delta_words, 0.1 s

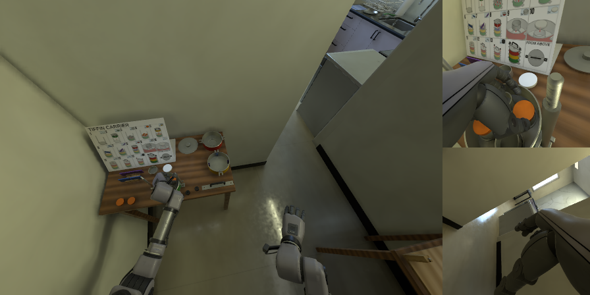R 303 730 73, 45 88 17, 18 -27 95, 96, tips 15 -12 123, 26 105 124, 5 106 125, -16 106 122, -40 102 103. L -293 813 303, 23 92 31, 85 -3 -53, 28, tips 15 -16 124, 23 -76 125, 5 -43 74, -11 -40 66, -27 -37 59. Base. Head 12 58. Camera 886, 0 84 54, 100 0 0

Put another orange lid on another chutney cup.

R right 0t500500500 L left 2 up 28 near 12 tipaway 0 open 3t500502500i500498500m500500500l500500500 B500500500
